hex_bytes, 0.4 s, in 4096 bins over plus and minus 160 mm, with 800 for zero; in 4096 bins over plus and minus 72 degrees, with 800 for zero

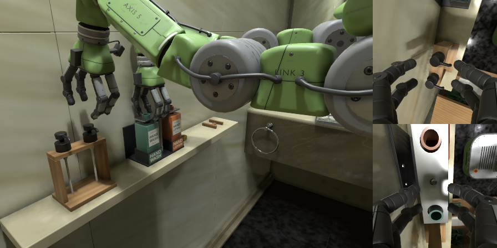R -108 236 729, 2 100 1, 78 -1 -63, 41, tips 18 -30 146, 18 27 145, -18 28 145, -18 -29 145. L -227 155 555, -26 95 18, 83 31 -45, 59, tips 18 37 146, 18 -38 147, -18 -37 147, -18 37 146. Base. Camera 386, 0 35 94, 100 1 0

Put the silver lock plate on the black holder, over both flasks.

8058018617F17FA800CA580080080080080080080080080080080080080080080080080080088A800800800800800800800800800800800800800800800
